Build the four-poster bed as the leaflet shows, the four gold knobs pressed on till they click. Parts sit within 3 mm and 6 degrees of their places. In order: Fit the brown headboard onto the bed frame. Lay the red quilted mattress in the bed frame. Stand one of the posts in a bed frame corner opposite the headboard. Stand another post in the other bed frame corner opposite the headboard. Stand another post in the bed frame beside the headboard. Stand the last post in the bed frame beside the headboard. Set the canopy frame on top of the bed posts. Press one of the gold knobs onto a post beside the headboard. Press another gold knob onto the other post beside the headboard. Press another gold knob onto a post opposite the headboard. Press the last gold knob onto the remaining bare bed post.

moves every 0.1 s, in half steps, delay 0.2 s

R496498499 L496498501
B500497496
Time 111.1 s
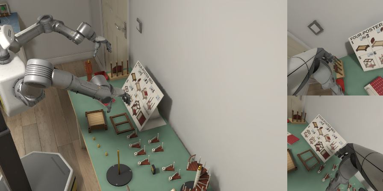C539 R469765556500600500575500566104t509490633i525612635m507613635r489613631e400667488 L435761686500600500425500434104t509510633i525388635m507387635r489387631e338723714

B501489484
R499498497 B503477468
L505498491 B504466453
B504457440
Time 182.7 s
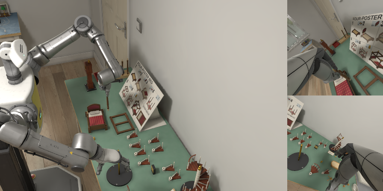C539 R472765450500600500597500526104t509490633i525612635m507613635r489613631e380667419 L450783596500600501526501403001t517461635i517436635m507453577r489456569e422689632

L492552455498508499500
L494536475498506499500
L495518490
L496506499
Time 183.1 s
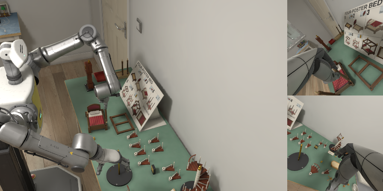C539 R472765450500600500597500526104t509490633i525612635m507613635r489613631e380667419 L449794584500600501519501402001t517461634i517436635m507453577r489456569e428695622

hold
hold
hold
hold
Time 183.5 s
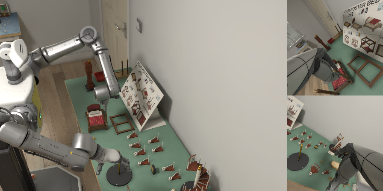C539 R472765450500600500597500526104t509490633i525612635m507613635r489613631e380667419 L448795584501600500518500402001t517461634i517436635m507453577r489456569e429696622

hold
L497498503
hold
hold
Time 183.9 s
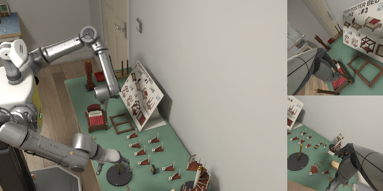C539 R472765450500600500597500526104t509490633i525612635m507613635r489613631e379667419 L448795584500600500518500402001t517461634i517436635m507453577r489456569e429696622

hold
hold
L494500500499502502500
L492500499
L492498499
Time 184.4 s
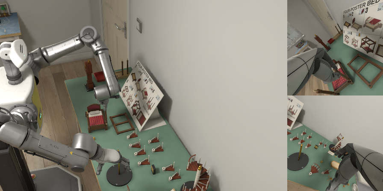C539 R472765450500600500597500526104t509490633i525612635m507613635r489613631e380667419 L448795584500600500518500402001t517461634i517436635m507453577r489456569e429696622

hold
L496500501
hold
hold
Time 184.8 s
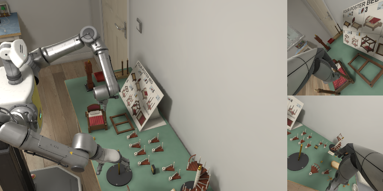C539 R472765450500600500597500526104t509490633i525612635m507613635r489613631e380667419 L447795584500600500518500402001t517461634i517436635m507453577r489456569e429696622

hold
L497502501501500498500
L497504501
L497504501
